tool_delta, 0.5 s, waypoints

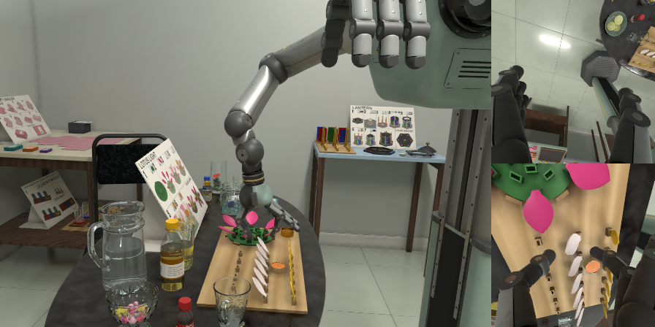R 58 449 1111, 17 99 0, 98 -17 -8, 48, tips 0 -34 144, 23 101 131, 0 32 147, -23 103 129. L 106 -20 427, 0 100 0, -13 0 99, 126, tips 0 76 145, 23 -74 147, 0 -74 147, -23 -74 147. Base. Camera 530, 1 22 98, 100 -3 0

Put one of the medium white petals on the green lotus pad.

R500500500500500500489t500498500i500502498m500487497r500500500 L500500500500500500500 B500500500
